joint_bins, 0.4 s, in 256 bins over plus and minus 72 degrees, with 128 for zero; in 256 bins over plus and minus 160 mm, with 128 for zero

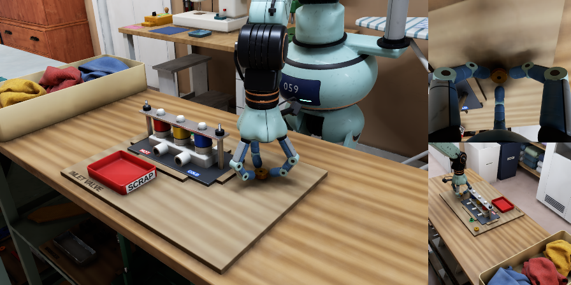R joints -21 49 77 -4 46 -26, 542 217 23, 0 0 -100, 64 76 0, 36, tips 0 -26 132, 23 13 132, -22 13 132. Torso joints 270. Base. Camera 1068 603 436, -64 -62 -46, -68 73 -4

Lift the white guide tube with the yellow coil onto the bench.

131 114 130 129 139 119 49 128 130 128 125 126 128 131 127 129 128 128 128 128
